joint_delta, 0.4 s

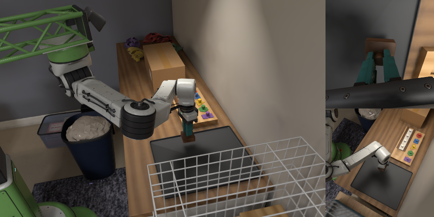R joints 82 90 -106 129 80 -78 55, 706 -191 106, 0 -1 -100, 12 99 -1, 18. Torso joints 409. Base. Camera 213 -927 852, 38 73 -57, 86 -50 -7

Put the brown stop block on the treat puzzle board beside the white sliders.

R351482522442509482582482 T503
